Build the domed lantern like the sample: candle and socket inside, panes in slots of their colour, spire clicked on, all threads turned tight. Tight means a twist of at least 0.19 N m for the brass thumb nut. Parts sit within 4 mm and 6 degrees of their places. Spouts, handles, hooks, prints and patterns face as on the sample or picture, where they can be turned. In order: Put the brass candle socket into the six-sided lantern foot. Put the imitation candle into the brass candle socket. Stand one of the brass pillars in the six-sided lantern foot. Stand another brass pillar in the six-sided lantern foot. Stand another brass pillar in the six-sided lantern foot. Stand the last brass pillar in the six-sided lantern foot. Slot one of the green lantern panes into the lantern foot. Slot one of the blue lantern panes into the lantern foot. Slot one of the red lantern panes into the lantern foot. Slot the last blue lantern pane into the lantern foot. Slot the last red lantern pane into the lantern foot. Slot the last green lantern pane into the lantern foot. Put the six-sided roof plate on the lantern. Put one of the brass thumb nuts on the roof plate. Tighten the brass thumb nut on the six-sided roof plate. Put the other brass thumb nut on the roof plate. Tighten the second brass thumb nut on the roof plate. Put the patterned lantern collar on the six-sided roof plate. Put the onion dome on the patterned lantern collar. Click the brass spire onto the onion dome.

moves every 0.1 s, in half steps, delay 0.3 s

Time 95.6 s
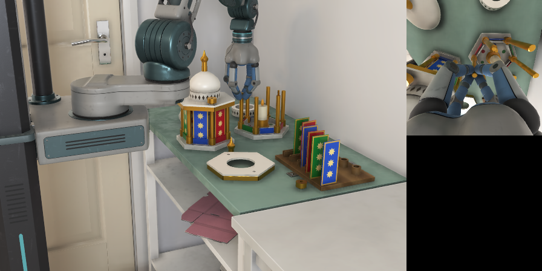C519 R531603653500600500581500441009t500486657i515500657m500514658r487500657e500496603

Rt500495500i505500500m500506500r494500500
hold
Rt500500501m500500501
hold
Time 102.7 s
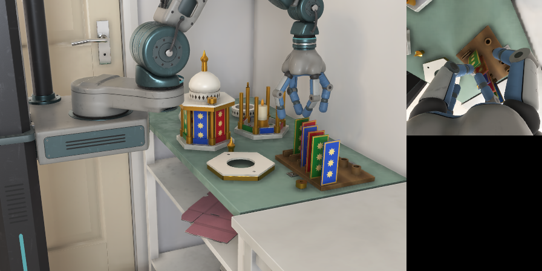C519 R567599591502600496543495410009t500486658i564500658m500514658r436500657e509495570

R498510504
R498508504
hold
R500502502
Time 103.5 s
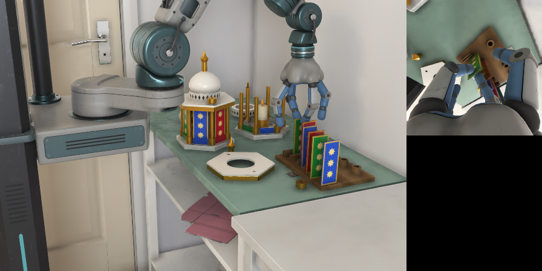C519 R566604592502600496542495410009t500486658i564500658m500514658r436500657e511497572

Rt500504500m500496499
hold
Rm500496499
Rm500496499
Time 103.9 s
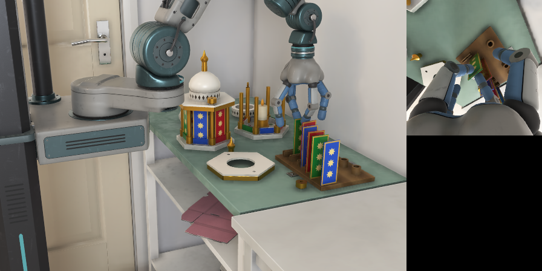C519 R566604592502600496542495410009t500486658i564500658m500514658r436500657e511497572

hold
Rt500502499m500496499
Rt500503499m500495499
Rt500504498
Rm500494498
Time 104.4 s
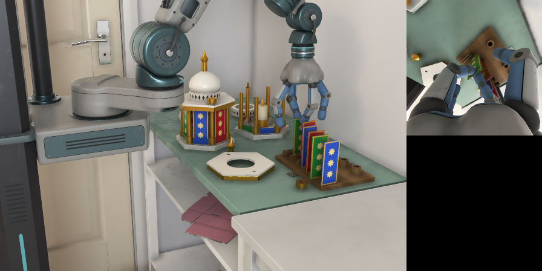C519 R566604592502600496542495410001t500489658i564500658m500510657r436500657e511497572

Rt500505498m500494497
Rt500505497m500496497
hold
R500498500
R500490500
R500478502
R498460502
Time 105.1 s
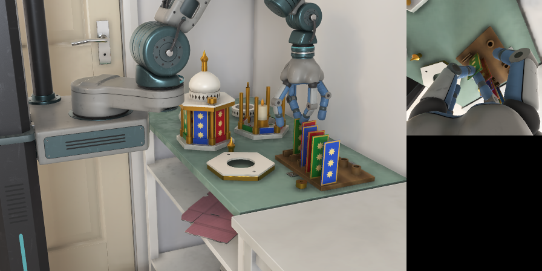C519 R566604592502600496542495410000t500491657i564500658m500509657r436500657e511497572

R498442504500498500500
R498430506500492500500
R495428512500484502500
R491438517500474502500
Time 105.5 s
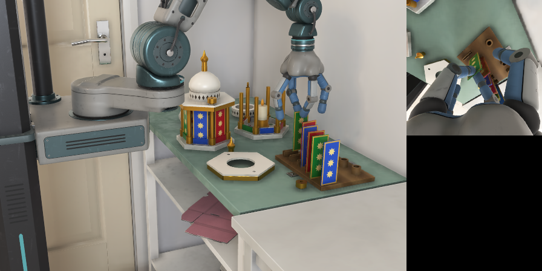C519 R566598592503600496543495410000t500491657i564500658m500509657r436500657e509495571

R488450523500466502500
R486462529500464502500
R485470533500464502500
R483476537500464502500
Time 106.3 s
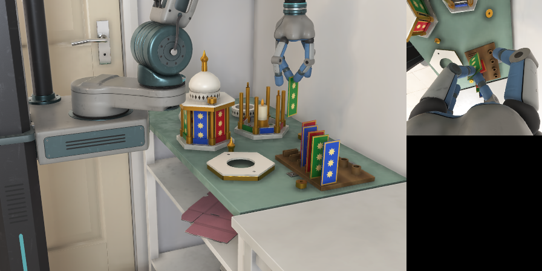C519 R561578602502600497576496435000t500491657i564500658m500509657r436500657e500490571

R478494544500464502500
R478494542502464502500
R478494542502464502500
R478492542500464502500
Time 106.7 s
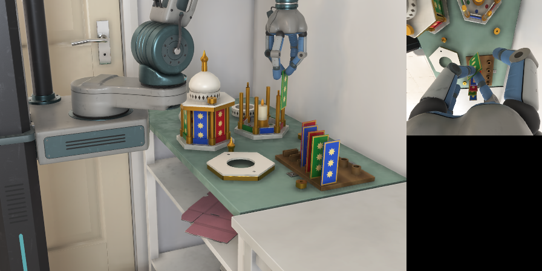C519 R557575611502600497590497457000t500491657i564500658m500509657r436500657e498490574

R478490542500464502500
R477486540502464502500
R477482538502464502500
R477480538500464500500
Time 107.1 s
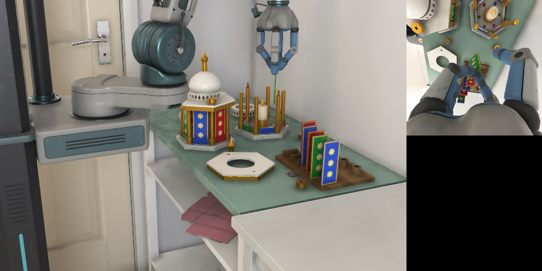C519 R552574621501600498599499483000t500491657i564500658m500509657r436500657e497490577

R475480538500464500500
R475480536502464502500
R477480534502466502500
R477480536500466500500
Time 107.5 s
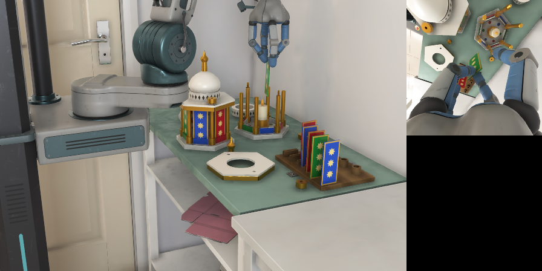C519 R547570629501600498600499510000t500491657i564500658m500509657r436500657e496489580

R475482540500464500500
R475490540500464502500
R475502538502464502500
R479522534502468500500e505508512
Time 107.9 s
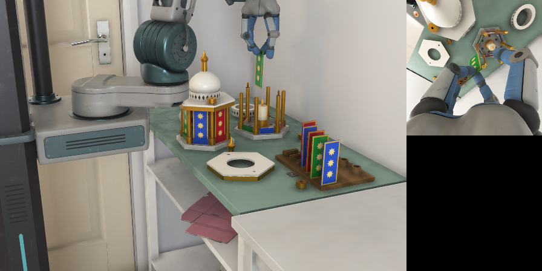C519 R542566637501600499594500535000t500491657i564500658m500509657r436500657e495489583

R482542527500472500500
R489570513500482500500
R496588506
R500586500
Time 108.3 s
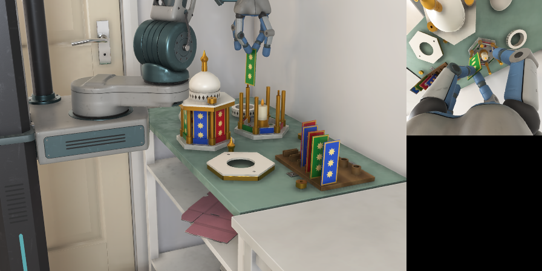C519 R537568645500600500582500558000t500491657i564500658m500509657r436500657e495490587

R500572498502500500500
R500554500
R500538500
R500522500
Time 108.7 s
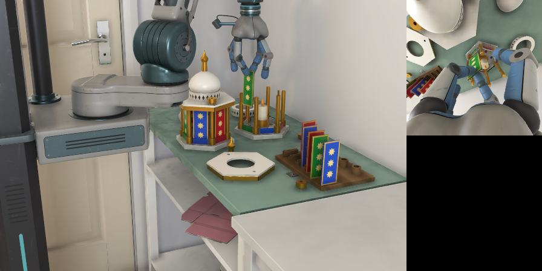C519 R536585646500600499578500562000t500491657i564500658m500509657r436500657e497493591

R500512500
R500508500
R500508498
hold
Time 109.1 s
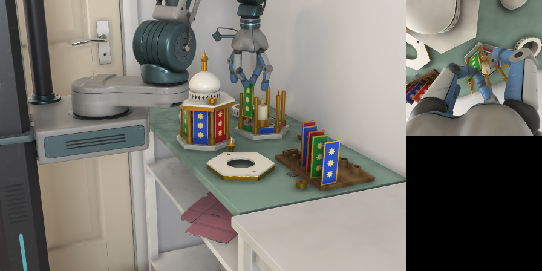C519 R536593646500600500578500562000t500491657i564500658m500509657r436500657e499495593

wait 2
R500502502
R502506502
R504508502
R504510500
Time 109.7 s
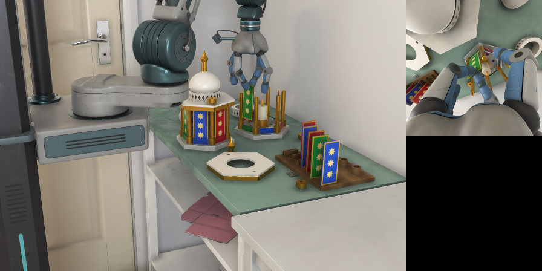C519 R536594646500600500578500562000t500491657i564500658m500509657r436500657e499495593

R502510500
R502510500
R502510502
R500510502
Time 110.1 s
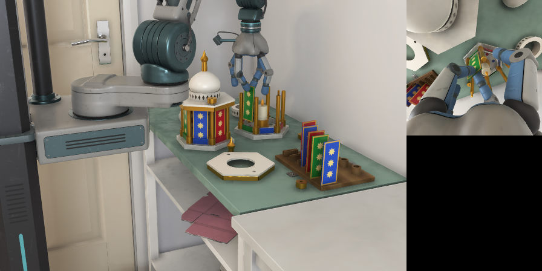C519 R536596646500600500578500562000t500491657i564500658m500509657r436500657e500496594

R500510500
R500512498
R500512498
R500510500
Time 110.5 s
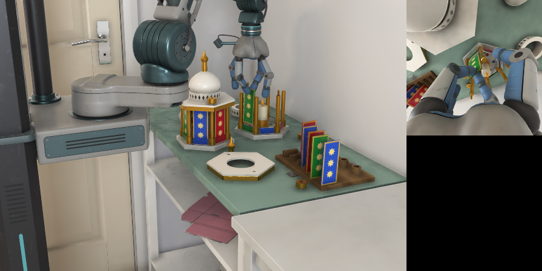C519 R537598646500600500578500562000t500491657i564500658m500509657r436500657e501496595

R498508500
R496510498
R494510496
R494508496
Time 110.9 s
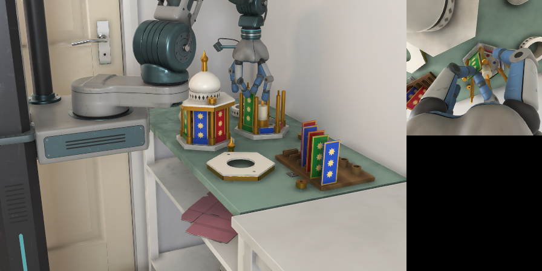C519 R537600646500600500578500562000t500491657i564500658m500509657r436500657e501497596

R494508496
R496508496
R498508498
R498510498
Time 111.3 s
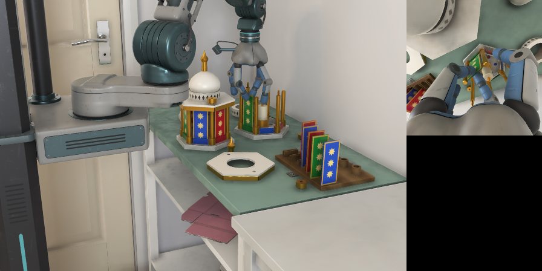C519 R536602646500600500578500562000t500491657i564500658m500509657r436500657e501497596

R498508500
R500500500
hold
hold
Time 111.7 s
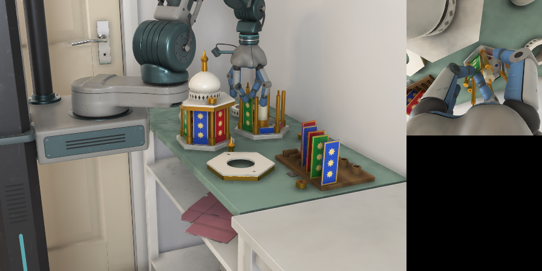C519 R535604645500600500578500562000t500491657i564500658m500509657r436500657e501497596

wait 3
Rt500499501m500498499
R504500502m500499500
R506500504t500500501
R506502504
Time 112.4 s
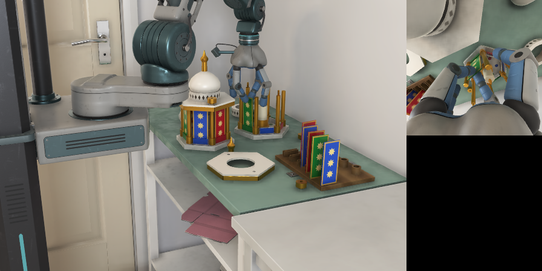C519 R535604645500600500578500562000t500491657i564500658m500509657r436500657e501497596

Rt500502499
hold
hold
Rt500499500m500501500
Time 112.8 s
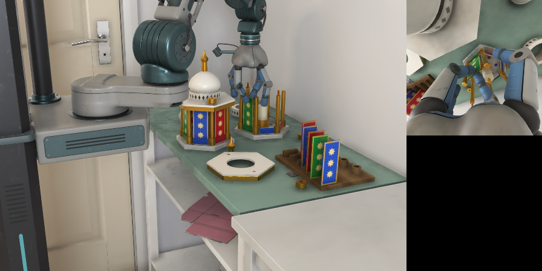C519 R536604646500600500578500562001t500490658i564500658m500509657r436500657e502498597

hold
Rt500499500
Rt500498500m500501500
Rm500501500
hold
Rt500501500
Rt500501500
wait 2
Rt500499500m500501500
hold
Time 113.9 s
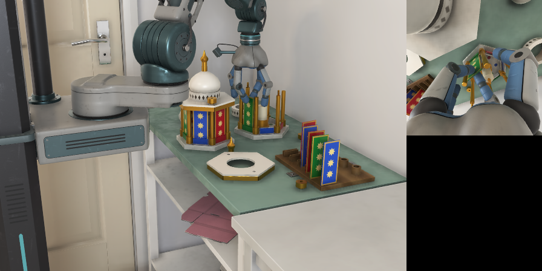C519 R536604646500600500578500562004t500488658i564500658m500511657r436500657e502498597

hold
Rt500499500m500501500
Rt500499500m500501500
Rt500499500m500501500
Rm500501500
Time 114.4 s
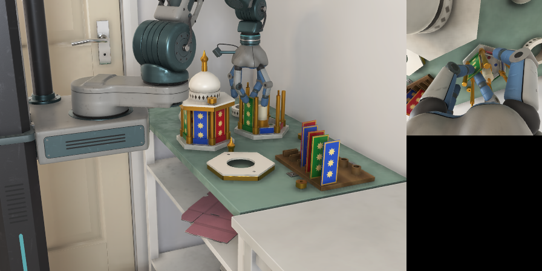C519 R536604646500600500578500562005t500488658i564500658m500512657r436500657e502498597

hold
hold
hold
hold
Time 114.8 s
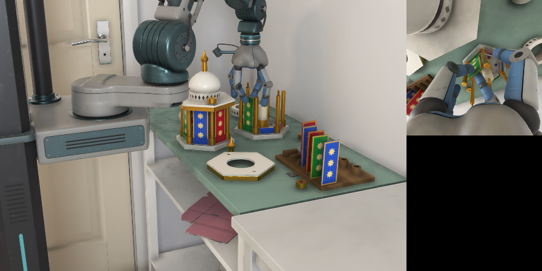C519 R536604646500600500578500562007t500487658i564500658m500513657r436500657e502498597

hold
hold
hold
hold
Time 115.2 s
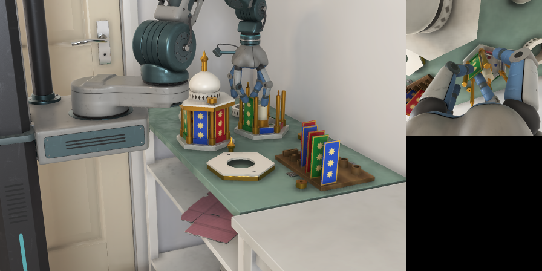C519 R536604646500600500578500562008t500486658i564500658m500513657r436500657e502498597

hold
hold
hold
hold
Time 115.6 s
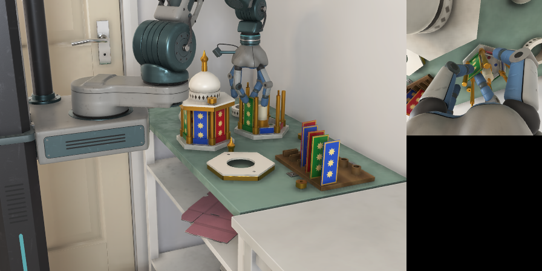C519 R536604646500600500578500562008t500486658i564500658m500513657r436500657e502498597

hold
hold
hold
hold
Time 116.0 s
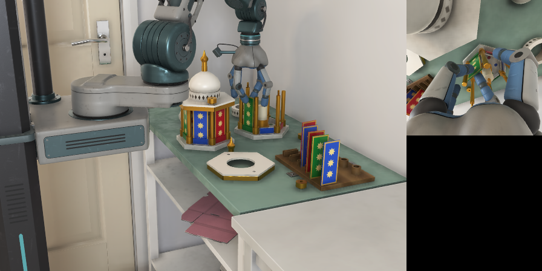C519 R536604646500600500578500562008t500486658i564500658m500513657r436500657e502498597

hold
hold
hold
hold
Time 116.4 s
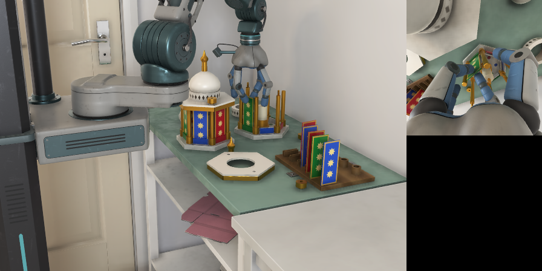C519 R536604646500600500578500562008t500486658i564500658m500513657r436500657e502498597

hold
R500498500
R500496500
R500496500
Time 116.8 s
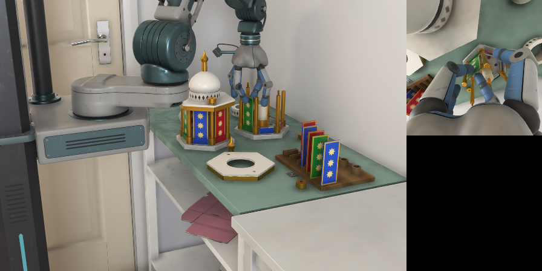C519 R536604646500600500578500562008t500486658i564500658m500513657r436500657e502498597

R500496500
R500492500
R500488500
R500482500
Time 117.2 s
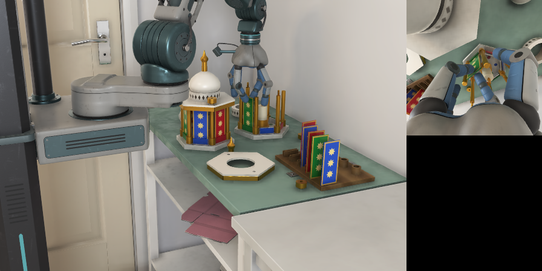C519 R536604646500600500578500562008t500486658i564500658m500513657r436500657e502498597

R500472500
R500458496
R505450488
R513454467500496500500
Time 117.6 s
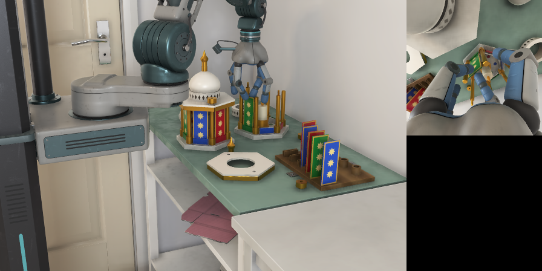C519 R536601646500600500578500562008t500486658i564500658m500513657r436500657e501497596

R523466444500490500500
R531480420500480502500
R538490407500470502500
R540498401500466500500
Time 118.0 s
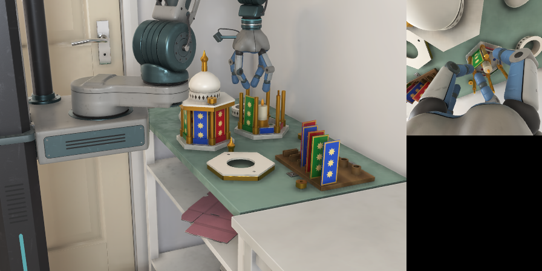C519 R537592643500600501578499563008t500486658i564500658m500513657r436500657e499494591

R540502399498464500500
R540502401498464500500
R540504401500464500500
R540506401500464500500
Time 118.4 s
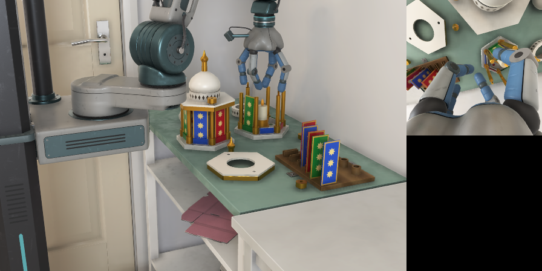C519 R545589624500600501564500577008t500486658i564500658m500513657r436500657e498491579

R538506401500464500500
R540504403498464500500
R540504403498464498500
R540502401500464498500
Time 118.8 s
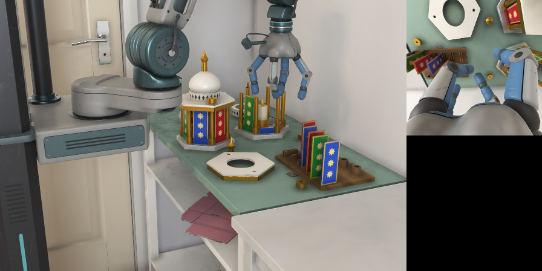C519 R553590603500600501541500591008t500486658i564500658m500513657r436500657e499491568

R540500401500464500500e514514453
R540498401500464500500
R538498403500464500500
R538500405498466500500
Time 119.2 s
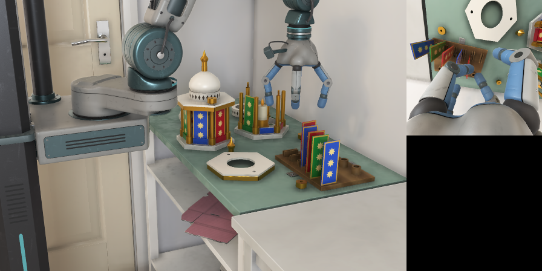C519 R562591582500600500516500599008t500486658i564500658m500513657r436500657e502492559

R538502409498470498500
R532510422500480498500
R525516442500490498500
R515520465
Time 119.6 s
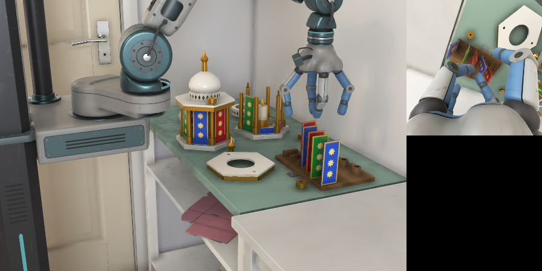C519 R570590561499600500490500599008t500486658i564500658m500513657r436500657e506496550

R507520483
R502516494498500500500
R500510500
R500506502
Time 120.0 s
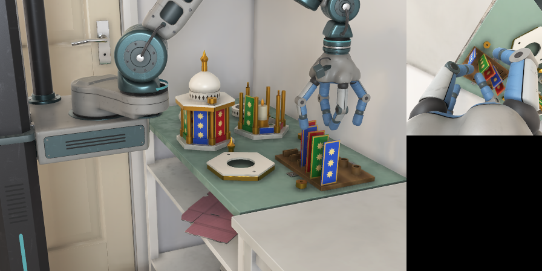C519 R576593548500600501480499598008t500486658i564500658m500513657r436500657e509499545

R500504500
R500504500
hold
hold
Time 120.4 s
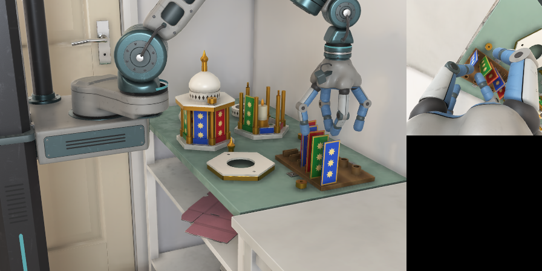C519 R576596547500600500480500598008t500486658i564500658m500513657r436500657e511500545

hold
hold
R500508498500494500500
R500516496500486500500
R500524494500484500500
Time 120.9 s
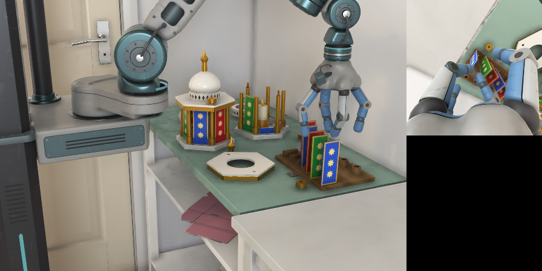C519 R576596547500600500480500598008t500486658i564500658m500513657r436500657e511500545

R500526494500488500500
R500524496500494500500
R500518498
R500512500
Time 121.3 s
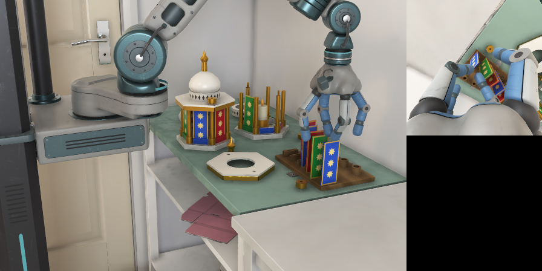C519 R576599546500600500472500596008t500486658i564500658m500513657r436500657e512501544

R498508502
hold
R500500500
hold
